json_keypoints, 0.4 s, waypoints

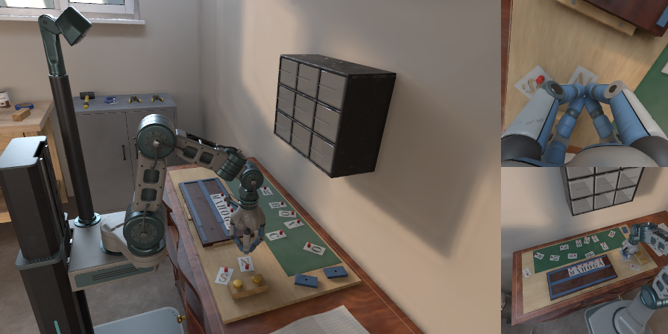R 430 -198 76, 0 0 -100, 91 -41 0, 4, tips 0 -11 159, 12 0 159, 0 12 159, -12 0 160. Base. Camera 91 -989 775, 36 83 -43, 93 -37 4
{"arm": {"points": [430.3, -197.0, 195.6, 419.2, -192.6, 75.6, 441.3, -202.4, 75.6], "thumb": [0.0, -11.2, 159.0], "index": [11.9, 0.0, 159.1], "middle": [0.0, 12.0, 159.3], "ring": [-11.8, 0.0, 159.6]}, "base": [0.0, 0.0, 0.000]}

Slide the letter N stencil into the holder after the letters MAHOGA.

{"arm": {"points": [422.3, -224.8, 185.4, 407.8, -206.9, 65.4, 436.6, -243.0, 65.4], "thumb": [0.0, -22.5, 157.8], "index": [21.6, 0.0, 157.5], "middle": [0.0, 22.1, 157.2], "ring": [-21.9, 0.0, 157.5]}}
